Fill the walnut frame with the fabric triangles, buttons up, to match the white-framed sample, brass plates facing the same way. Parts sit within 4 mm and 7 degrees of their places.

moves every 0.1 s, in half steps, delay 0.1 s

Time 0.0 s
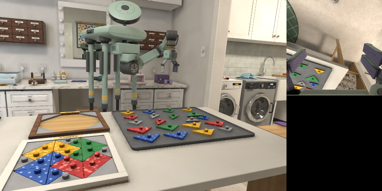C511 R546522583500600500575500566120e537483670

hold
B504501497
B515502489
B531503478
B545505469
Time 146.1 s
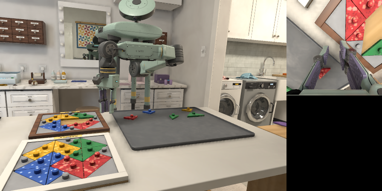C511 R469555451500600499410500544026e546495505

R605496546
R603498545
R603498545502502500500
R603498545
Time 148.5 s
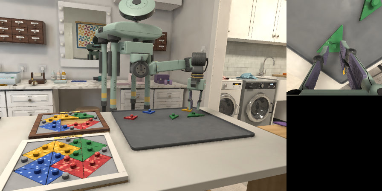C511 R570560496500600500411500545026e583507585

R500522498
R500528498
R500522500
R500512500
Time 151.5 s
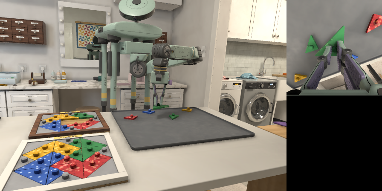C511 R516552480500600500401500513013e575491545

R389498468500482500500
R393498470500482502500e445486411
R393500470498482502500e442490415
R393502470498482502500e440510413
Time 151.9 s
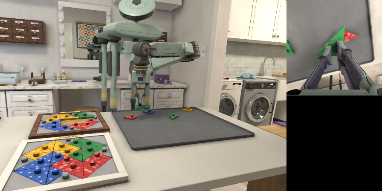C511 R493552474500600501400500499013e564487526

R391502470500482500500e433524408
R391504470500482500500e426518415
R393504472498482500500
R391506472498482502500
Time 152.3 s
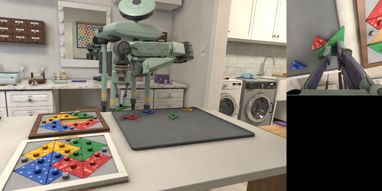C511 R473553468501600501401501488013e552490511

R391508470498482502500
R397512470498482500500
R401514473498482500500
R420518477498484502500
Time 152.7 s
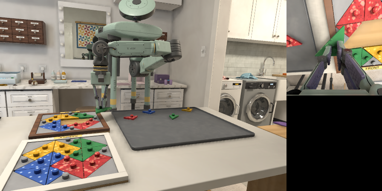C511 R451554462500600500403501475013e533490498

R442522483498486502500
R467520489500488500500
R486510495500494500500
hold
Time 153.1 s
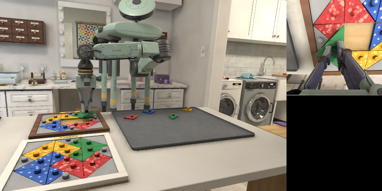C511 R438558459500600500406501465013e521491493

hold
hold
hold
R500514500
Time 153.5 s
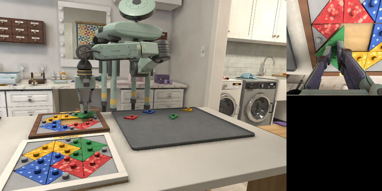C511 R437559459500600500407500464013e521491493

R500526500
R500528500
R500520500
R502514502
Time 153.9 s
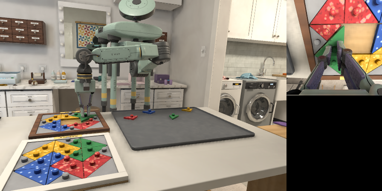C511 R437563458500600500407500464013e521493492

R502510502
R502506502
R502504502
hold
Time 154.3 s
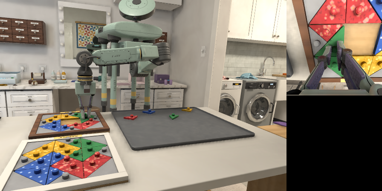C511 R438565459500600500407500464013e521494492

hold
hold
R500500500500500500513
hold
hold
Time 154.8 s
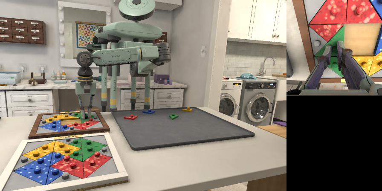C511 R438565459500600500407500464016e521494492

hold
hold
hold
R500494500
R500482500
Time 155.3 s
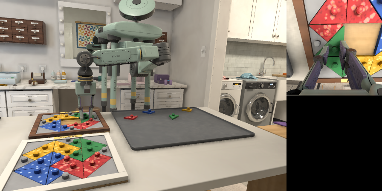C511 R438565459500600500407500464026e521494492

R512470503500508500500
R533464507500522500500
R561466512500534500500
R584472518500538500500
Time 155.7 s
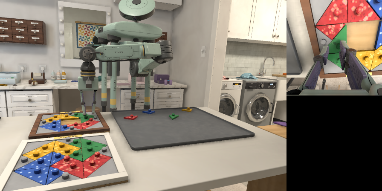C511 R442559460500600500404500474026e524492494

R597480523500538500500e590504544
R601486525500538500500
R605490524502540500500
R605492524502540500500
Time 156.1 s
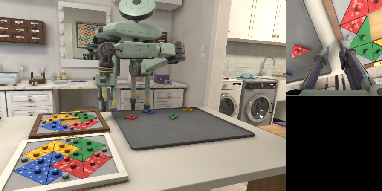C511 R462555465500600499400500501026e542492502

R601494523502538500500
R605496524502538498500
R605496524500538498500
R603498525500538498500
